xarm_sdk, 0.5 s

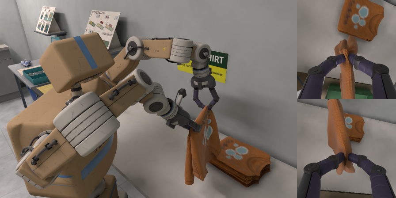R 439 -25 1132, 49 49 -73, 80 -59 14, 2, tips 0 -10 144, 0 9 144. L 500 132 1134, 19 9 -98, 92 -36 15, 1, tips 0 10 144, 0 -7 144. Base. Camera 408 -705 1579, -15 89 -44, 99 14 -5
right.set_servo_cartesian([439.4, -25.1, 1131.5, 169.1, -42.3, 61.0])
right.set_gripper_position(13)
right.move_thumb(0.0, -9.9, 144.1)
right.move_index(0.0, 8.7, 143.9)
left.set_servo_cartesian([499.8, 131.5, 1133.9, 171.3, -8.6, 70.0])
left.set_gripper_position(4)
left.move_thumb(0.0, 10.0, 144.4)
left.move_index(0.0, -7.2, 144.3)
base.move(0.0, 0.0, 0.0)

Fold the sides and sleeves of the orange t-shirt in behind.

right.set_servo_cartesian([435.3, -22.6, 1133.3, 168.7, -42.3, 61.3])
right.set_gripper_position(0)
right.move_thumb(0.0, 13.7, 130.3)
right.move_index(0.0, -23.8, 122.9)
left.set_servo_cartesian([495.8, 134.1, 1135.7, 171.1, -8.6, 70.1])
left.set_gripper_position(0)
left.move_thumb(0.0, -13.8, 131.0)
left.move_index(0.0, 26.0, 121.9)
base.move(-72.7, -5.9, 12.6)
